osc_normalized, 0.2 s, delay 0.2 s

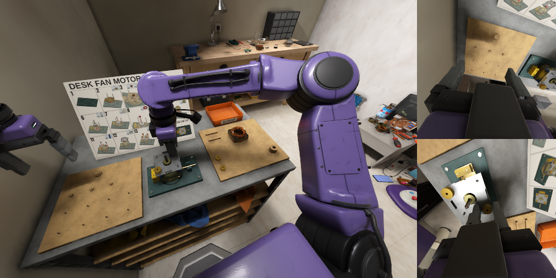R 453 -40 112, 0 0 -100, 98 -20 0, 31. L 478 269 178, 0 0 -100, 0 -100 0, 94. Base. Head -23 46. Camera 124 -31 477, 64 -27 -72, -39 -92 0

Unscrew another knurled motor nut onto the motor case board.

[0.002, 0.001, 0.001, -0.001, 0.001, -0.669, 0.33, 0.000, 0.000, 0.000, 0.000, 0.000, 0.000, -1.00, 0.000, 0.000, 0.000, 0.000, 0.000]
